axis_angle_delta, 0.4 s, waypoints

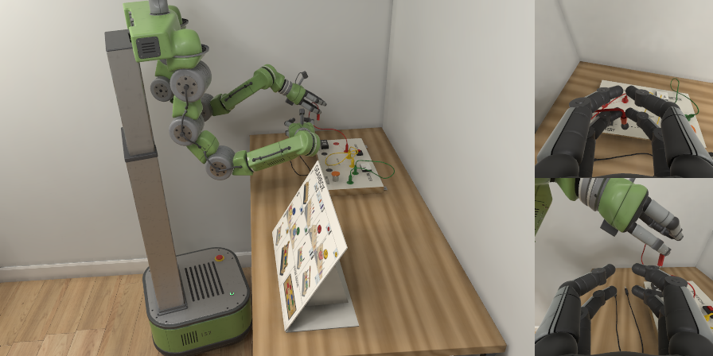R 476 -109 204, 25 95 -17, 97 -25 0, 22, tips 18 -19 146, 18 19 147, -18 19 147, -18 -19 147. L 593 -40 231, 81 -18 -55, -15 -98 9, 3, tips 19 10 146, 18 -9 147, -18 -10 147, -18 10 146. Base. Camera -102 -1689 980, 23 83 -51, 95 -30 -5

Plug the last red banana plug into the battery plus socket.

right position: -0.4 -0.3 0.6; rotation: 0.13 0.00 0.99 0.5; gripper: 2.3; thumb: 0.0 -0.1 0.0; index: 0.0 0.0 0.0; middle: 0.0 0.0 0.0; ring: 0.0 0.1 0.0
left position: 8.0 2.7 -5.7; rotation: 0.57 -0.36 -0.74 7.0; gripper: 0.3; thumb: 0.0 -0.1 0.0; index: 0.0 0.0 0.0; middle: 0.0 0.2 0.0; ring: 0.0 -0.3 0.0
base: 0.0 0.0 0.0
